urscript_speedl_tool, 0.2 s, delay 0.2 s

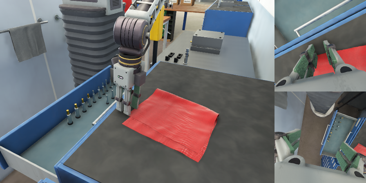R -388 -61 905, 0 100 0, 91 0 -42, 112. L -26 350 487, -6 100 3, 57 1 82, 30. Camera 565, 1 52 85, 100 -1 0

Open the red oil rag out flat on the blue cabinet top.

speedl(in_tool([0.000, 0.000, 0.000, 0.00, 0.00, 0.00]), a=5) # right
rq_move(0) # right
speedl(in_tool([0.000, 0.019, 0.000, -0.01, 0.00, 0.00]), a=5) # left
rq_move(224) # left
